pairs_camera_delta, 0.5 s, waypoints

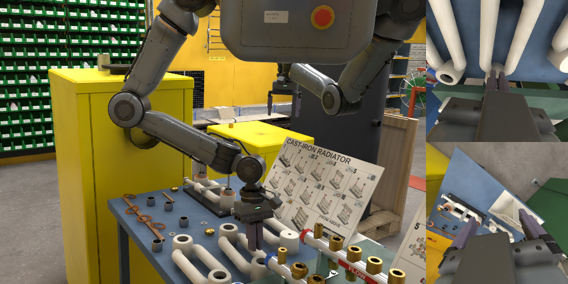R 273 -113 1468, -3 97 26, 98 7 -17, 94. L 113 276 1013, 6 99 9, 92 -9 39, 7. Base. Camera 608, 3 -97 -26

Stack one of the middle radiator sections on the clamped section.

R: position x=+0 y=+0 z=+0 | L: position x=-19 y=+9 z=+50 rotation rx=-0.5 ry=+0.0 rz=+0.1 grip=+1 | base forward=+0 left=+0 turn_left=+0.0
